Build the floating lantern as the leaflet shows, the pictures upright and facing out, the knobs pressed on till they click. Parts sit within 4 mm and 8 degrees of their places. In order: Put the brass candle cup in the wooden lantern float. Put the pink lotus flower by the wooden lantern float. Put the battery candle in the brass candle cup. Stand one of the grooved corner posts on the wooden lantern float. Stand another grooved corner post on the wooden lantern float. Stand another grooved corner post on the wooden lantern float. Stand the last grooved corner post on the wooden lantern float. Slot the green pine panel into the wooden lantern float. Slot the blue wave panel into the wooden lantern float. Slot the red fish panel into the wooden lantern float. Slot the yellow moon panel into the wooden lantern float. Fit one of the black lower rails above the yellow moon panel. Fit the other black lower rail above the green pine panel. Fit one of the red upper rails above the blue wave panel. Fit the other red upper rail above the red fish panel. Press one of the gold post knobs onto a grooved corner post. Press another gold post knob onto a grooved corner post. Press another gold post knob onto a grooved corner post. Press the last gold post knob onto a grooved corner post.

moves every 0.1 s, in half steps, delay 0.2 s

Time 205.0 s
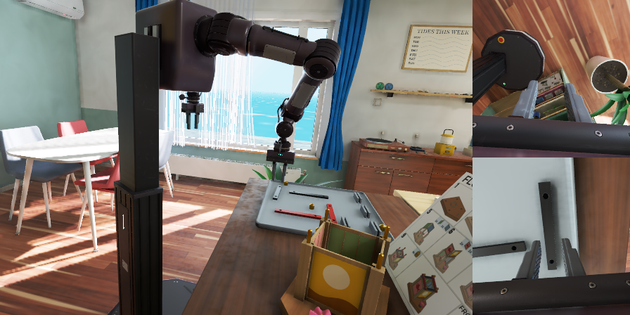C515 R550593516500600500404500528028e561477458 L447557595500600500570500571036e383467623

hold
hold
hold
hold
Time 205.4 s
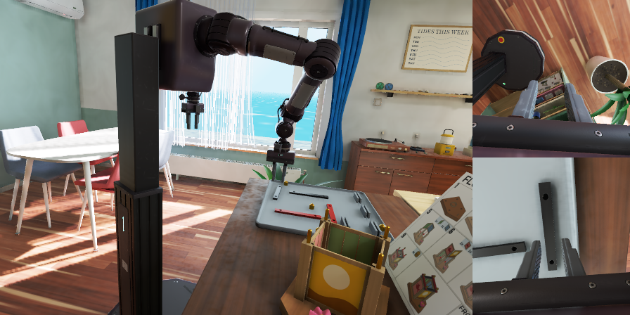C515 R551593516500600500404500528028e561477458 L447557595500600500570500571036e383467623

R500500496
hold
hold
R498498499
hold
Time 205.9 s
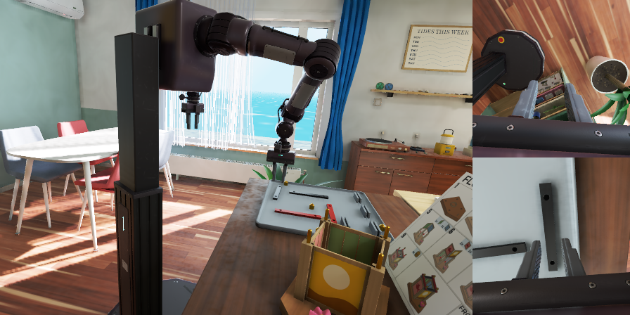C515 R551593516500600500404500528028e561477457 L447557595500600500570500571036e383467623

R500514500
R502542496
R502556496500502500500
R501552498e499522526
R501534498
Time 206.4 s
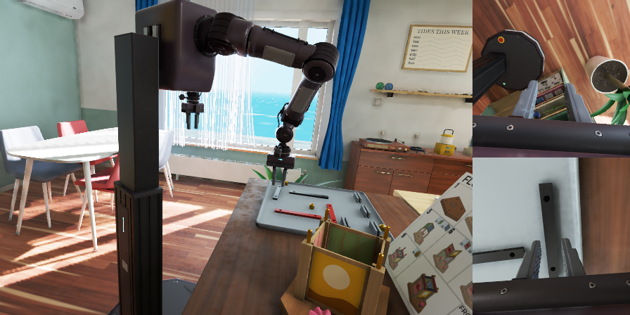C515 R551599515500600500404500528028e561480459 L447557595500600500570500571036e383467623

hold
R498500499
R496498498500500500481
hold
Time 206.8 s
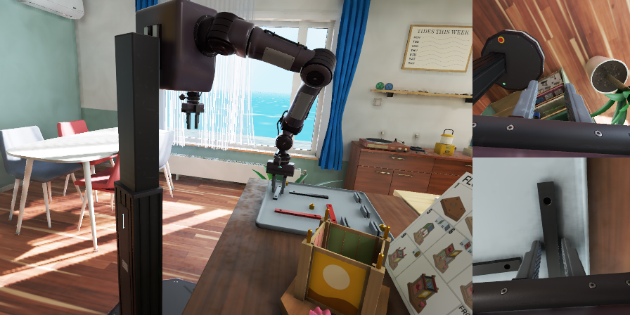C515 R551605516500600500404500529028e560483463 L448557595500600500570500571036e383467623

hold
hold
hold
hold
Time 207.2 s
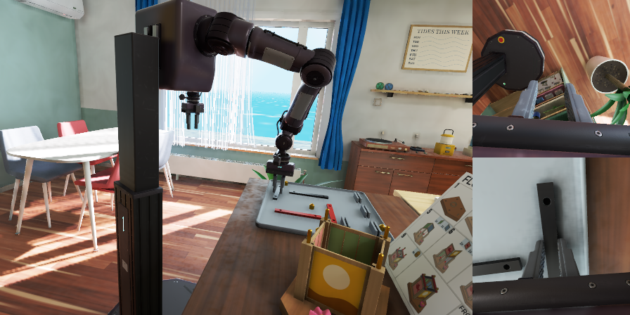C515 R551605516500600500404500529017e560483463 L447557595500600500570500571036e383467623

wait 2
R501484498
R501466494501498498500
R507448463501492498500
R510438427500484500500
R516444401501480503500
